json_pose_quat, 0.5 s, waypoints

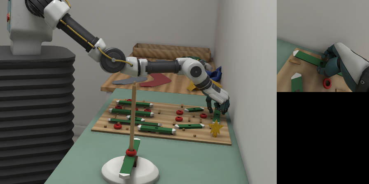R 676 -433 31, 21 26 -94, 80 -60 1, 20, tips 15 23 124, 15 71 125, 6 44 74, -10 40 66, -22 39 60. Base. Camera -220 -1680 513, 38 88 -27, 92 -38 5
{"arm": {"position": [0.676, -0.433, 0.031], "rotation": [0.073, -0.881, -0.442, -0.154], "gripper": 0.020, "thumb": [0.015, 0.023, 0.124], "index": [0.015, 0.071, 0.125], "middle": [0.006, 0.044, 0.074], "ring": [-0.010, 0.040, 0.066], "little": [-0.022, 0.039, 0.060]}, "base": [0.000, 0.000, 0.000]}

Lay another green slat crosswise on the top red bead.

{"arm": {"position": [0.677, -0.433, 0.029], "gripper": 0.013, "thumb": [0.015, 0.027, 0.124], "index": [0.015, 0.066, 0.125], "middle": [0.006, 0.044, 0.075], "ring": [-0.010, 0.040, 0.067], "little": [-0.021, 0.039, 0.060]}}
